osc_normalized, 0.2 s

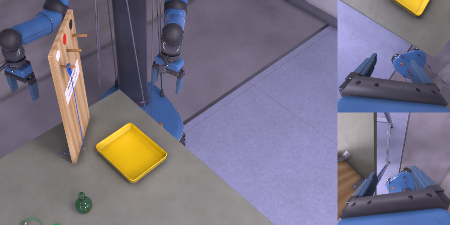R 533 -339 131, 10 3 -99, -50 -86 -8, 94. L 484 180 135, 9 -7 -99, -47 -88 2, 90. Camera 1687 167 1316, -67 1 -74, -1 100 2

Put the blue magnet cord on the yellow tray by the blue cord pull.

[0.000, 0.000, 0.000, 0.000, 0.000, 0.000, -1.00, 0.139, -0.084, 0.082, -0.051, -0.017, -0.127, -0.81]
